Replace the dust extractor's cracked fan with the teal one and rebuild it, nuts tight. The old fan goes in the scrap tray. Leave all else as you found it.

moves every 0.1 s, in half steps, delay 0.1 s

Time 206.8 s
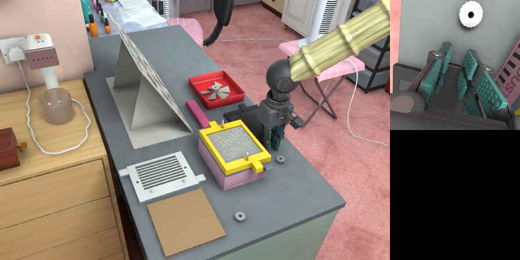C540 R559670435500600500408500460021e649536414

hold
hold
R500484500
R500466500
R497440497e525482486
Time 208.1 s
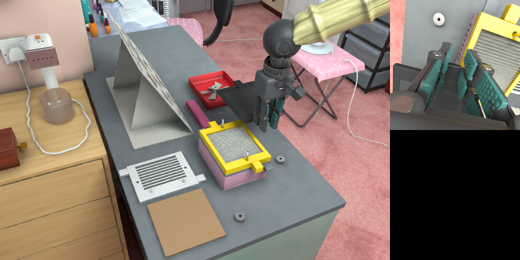C540 R548638422500600500408500460021e652522402

R441502428
R465506457
R488502486
hold
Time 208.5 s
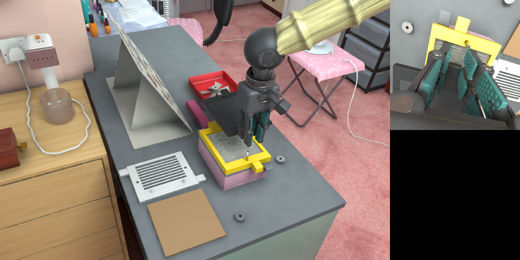C540 R537637408501600501408501461021e640518397

hold
hold
hold
R497500472
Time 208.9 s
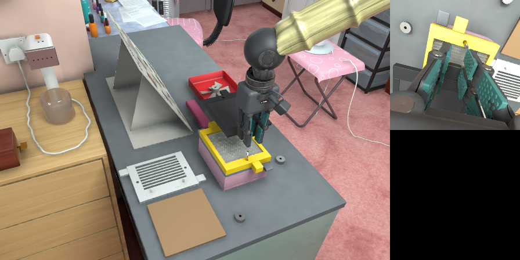C540 R537637408500600500408500461021e640519397

R495502444
R494500432e486482475
R495500435500502500500e487486480
R495506454
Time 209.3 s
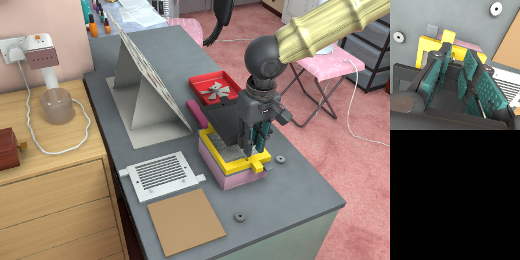C540 R536637398500600501408500461021e638516393

R497510470
R499510486
R501512496
R500512500
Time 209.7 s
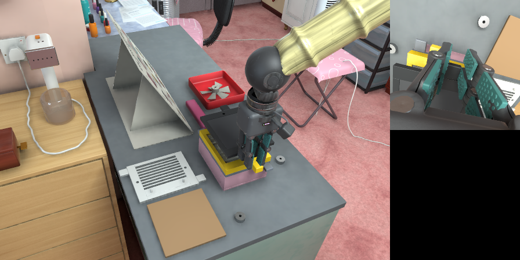C540 R536639391500600500408500462021e636514391

R498510500
R500510498
R500510500
R500506500
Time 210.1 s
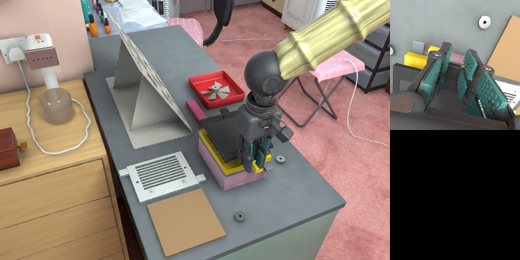C540 R536642391500600500408500462021e634515391

hold
hold
hold
R500504500
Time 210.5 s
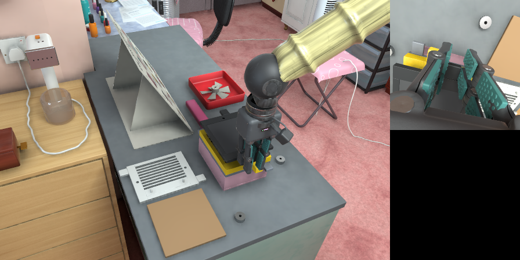C540 R536643391500600500408500462021e634515391

R500508500
R500508498
R500508498
R501508498
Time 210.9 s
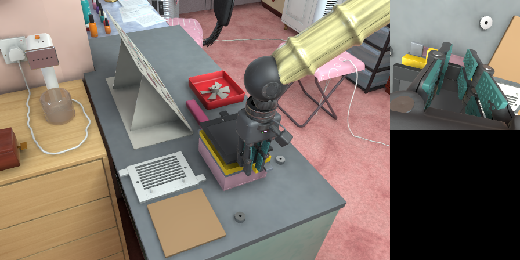C540 R536644391500600500408500462021e633515391

R502508500
hold
hold
R503506497
R505504497
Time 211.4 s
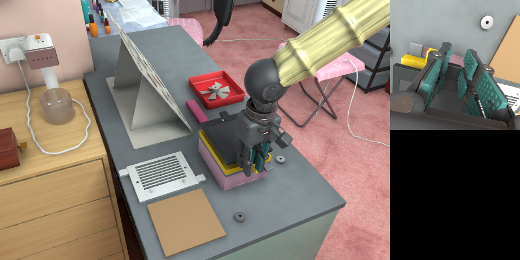C540 R536645391500600501408500462021e632515391

R507504496
R505504495e504508509
R503506495
R501506498
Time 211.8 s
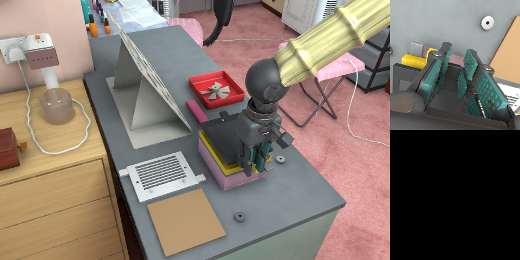C540 R536645391500600501408500461021e633515391

hold
R501506498
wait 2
R503504495
R502504491
hold
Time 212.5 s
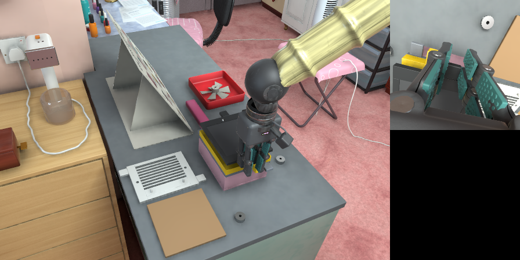C540 R536645391500600501408500462021e633515391

hold
R503504495
R501506498
hold
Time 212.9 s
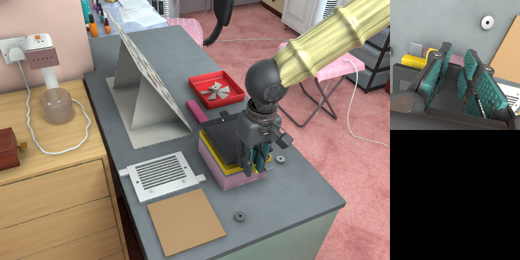C540 R536645391500600501408500462021e632515391

hold
R500504500
R500504502
hold
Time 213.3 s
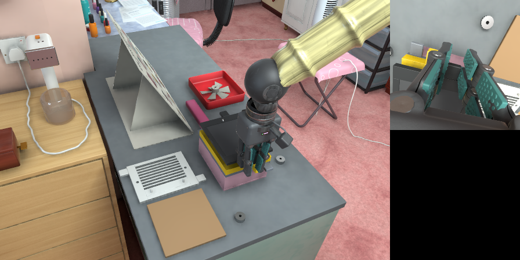C540 R536645391500600501408500462021e632515391

hold
R502500493
R505500488
R503500489
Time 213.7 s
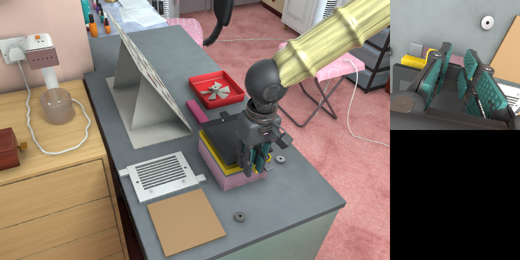C540 R536645391500600501408500462021e632515391

hold
R499500494
R495500497
R495500497
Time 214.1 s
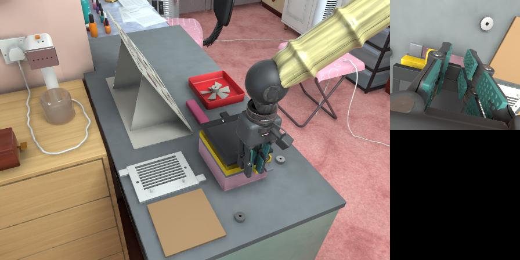C540 R536645391500600501408500462021e632515391

R498500499
R504500501
R509500502
R509500502
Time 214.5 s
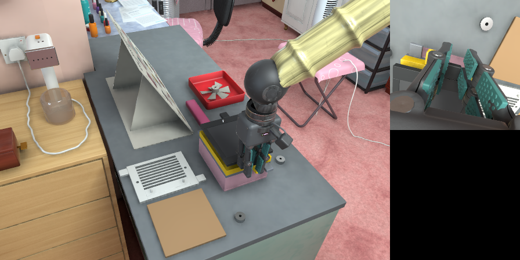C540 R536646391500600500408500461021e632515391

hold
R502500500501500498500
R498502499
R498502499500504500500
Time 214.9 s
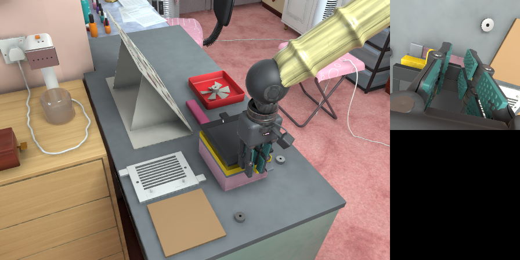C540 R537646391500600500408500460021e633515392

R496500499500506500500
hold
R502500500502500500500
hold
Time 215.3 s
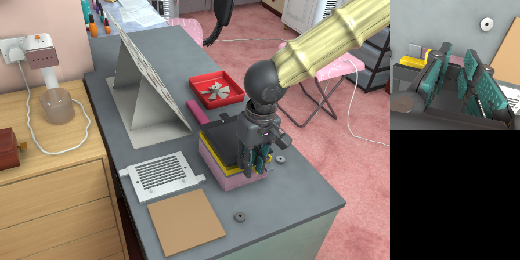C540 R536646391500600500408500462021e632515391

hold
hold
R500508500
R500516500e494508510
R500516500e494510510
